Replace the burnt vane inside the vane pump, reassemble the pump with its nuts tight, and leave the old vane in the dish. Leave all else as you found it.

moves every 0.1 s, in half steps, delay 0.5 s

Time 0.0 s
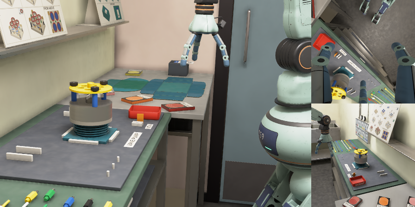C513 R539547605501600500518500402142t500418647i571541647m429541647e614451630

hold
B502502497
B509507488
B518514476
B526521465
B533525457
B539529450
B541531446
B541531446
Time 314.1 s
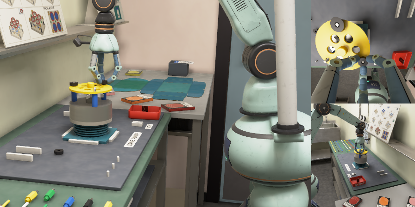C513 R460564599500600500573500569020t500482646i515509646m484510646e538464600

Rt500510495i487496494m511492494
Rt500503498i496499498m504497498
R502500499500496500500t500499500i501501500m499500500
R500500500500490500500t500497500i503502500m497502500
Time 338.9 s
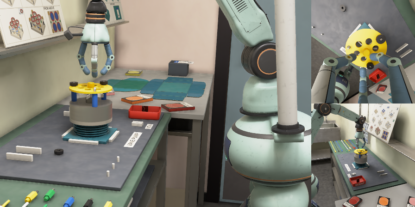C513 R453555585500600500484500599039t500473647i524513647m477514646e535466595

R471532438498418501500
R474542447501416502500
R478552457501416502500
R483562466500416500500
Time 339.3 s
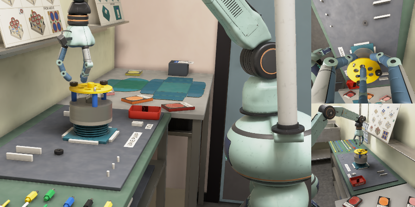C513 R444556566501600501429500570039t500473647i524513647m477513646e525474587

R487572473500418500500
R492584482498418501500
R496590489498420501500
R499588496501434502500
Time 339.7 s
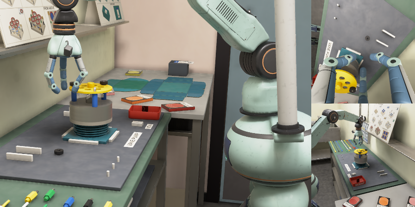C513 R437563552500600501401500515039t500473647i524513647m477513646e518483579

R499576498501452502500
R500556500500474500500
R500534500
R500516500
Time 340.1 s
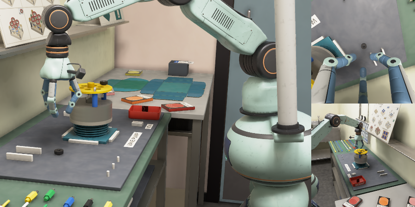C513 R434578546500600500412500453039t500473647i524513647m477513646e512492575

hold
hold
hold
R500508500
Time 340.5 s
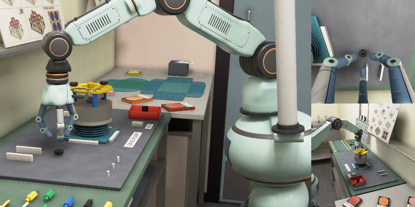C513 R434596545500600500435500424039t500473647i524513647m477513646e508499574

R500518500
R500526500
R500528500
R500524500
R500518500
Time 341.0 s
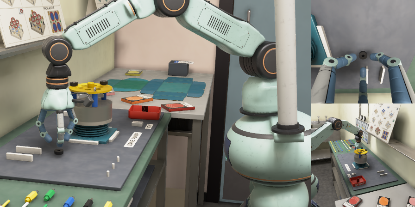C513 R434597545500600500435500424039t500473647i524513647m477513646e508500573

R500510500
hold
hold
Rt500505500i495498500m504498500
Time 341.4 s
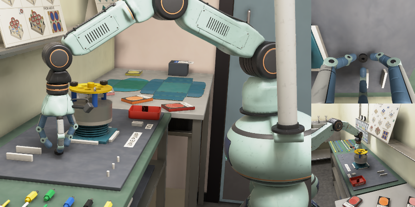C513 R434603545500600500435500424039t500473647i524513647m477513646e507502573

hold
Rt500505500i495497500
Rt500505500i495497500m504498500
Rt500505500i495497500m504498500
Rt500505500i495497500m504498500
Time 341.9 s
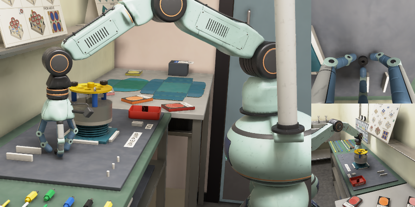C513 R434604545500600500435500424038t500473647i524513647m477513646e506503573

Rt500501500i499499499m504498500
Rt500502499i496497498m502498499
Rt500506497i491494495m507496496
R500498500t500511495i486492493m511493494
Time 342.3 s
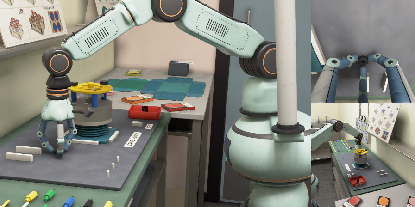C513 R434604545500600500435500424028t500479647i519511647m480511646e506503573

R500486500t500508497i489494495m509495496
R500470500500496500500t500508497
R502446499500482500500
R502426499500462500500m509495496
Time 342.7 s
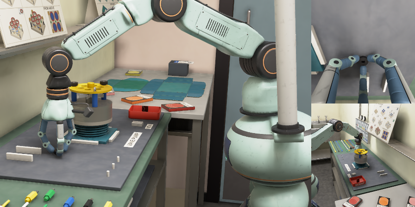C513 R434604545500600500435500424023t500481647i517509647m483510647e506503573

R500410500500438500500
R501402502500422500500
R504400507502414499500t500509496i489493494m511494494
R511404513502414499500t500510495i487492493m513493493
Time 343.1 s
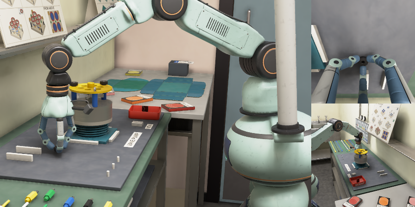C513 R434600545500600500437500422021t500482647i515509647m483509646e508500573

R515414520500414500500t500511495i487491493
R519426527500412500500
R524440534502412499500i486492493
R530454541502414499500
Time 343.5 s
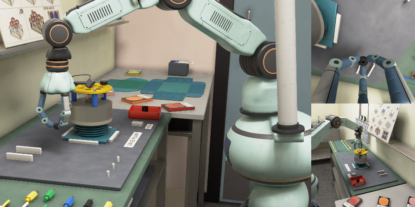C513 R434579545500600500481500402021t500482646i515509647m483509646e513491575

R535470550502412499500
R540482558502412499500
R549490568500412500500
R553496573500416500500
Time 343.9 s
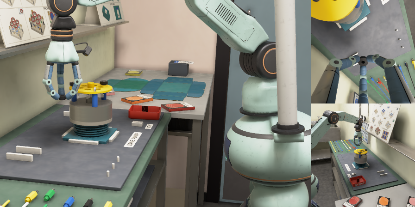C513 R437563549500600499538500408020t500482646i516509647m484510646e518484578

R547506567502432499500
R536516551502450499500
R520522529502472499500
R508522512t500509496i488493494m510494495
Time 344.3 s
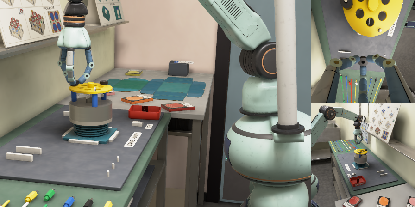C513 R446556562500600500591500458020t500482646i515509647m484510646e529471587

Rt500507497i490494495m508495496
R500504500
Rm509495496
hold
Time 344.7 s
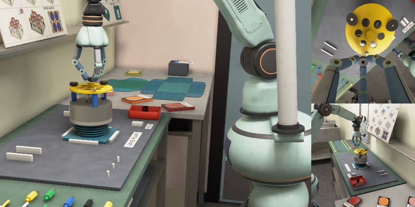C513 R456558575500600500600500502020t500482646i515509647m484510646e535466592

hold
hold
R499500498
hold
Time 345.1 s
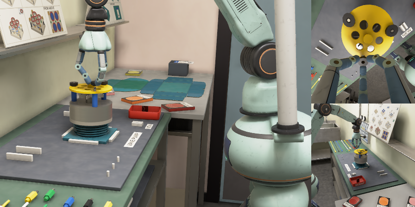C513 R456560575500600500600500504021t500482646i515509647m483510646e535466592

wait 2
R500502500
R501502502
R501504502
hold
R500504500
hold
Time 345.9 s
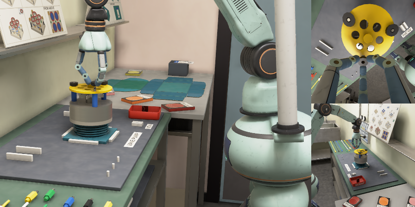C513 R456560575500600500600500504021t500482646i515509647m483510646e535466592

R500502500
R500502500
R500504500500524500500
R499504498498566501500
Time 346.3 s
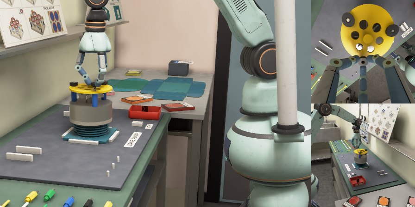C513 R456561575500600500600500504021t500482646i515509647m483510646e535466592

R499504498498594501500
R500502500500604500500t500509496i488493494m511494494
R500502500500606500500t500511495i486492493m513493493
R500502500498606501500
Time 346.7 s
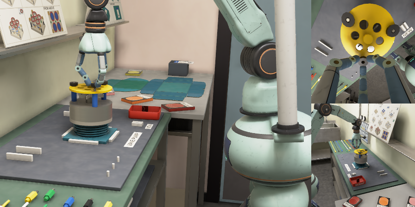C513 R456561575500600500600500501021t500482646i515509647m483510646e535466592

R500504500498606501500
R500504500499606498500
R499504498499606498500
R497502499498604501500
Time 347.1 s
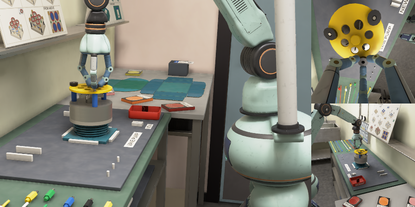C513 R456562575500600500577500437021t500482646i515509647m484510646e534466592

R500502500498604501500
R500504500498606501500
R500504500500606500500
R500502500500606500500
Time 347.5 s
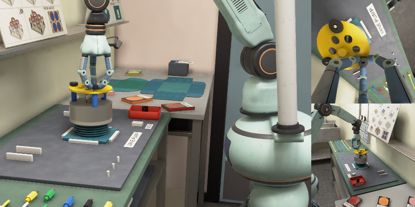C513 R456563575500600500518500402020t500482646i515509647m484510646e534466592

R499502498498606501500
R500502500498606501500
R500502500497604499500
R500504500497606499500
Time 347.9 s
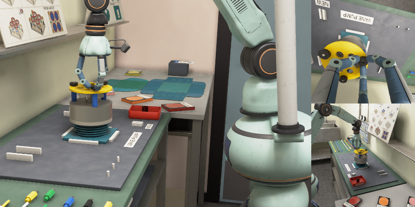C513 R456563575500600500435500424020t500482646i516508647m484510646e534466592

R500502500500606500500
R500502500500606500500
R500504500500604500500
R500502500498606501500
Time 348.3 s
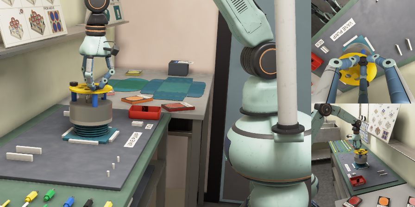C513 R456564575500600500400500493020t500483646i516509647m484510646e534466592

R500502500498606501500m512492494
R500502500500606500500
R500504500499606498500
R500502500497606499500
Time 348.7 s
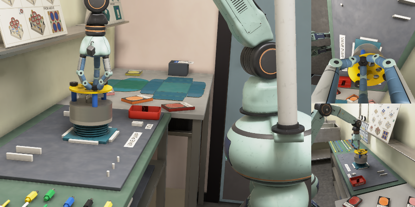C513 R456564575500600500419500559020t500483646i516509647m484510645e534466592

R500502500498606501500i485494492
R500504500500606500500
R500502500500606500500
R500502500500594500500
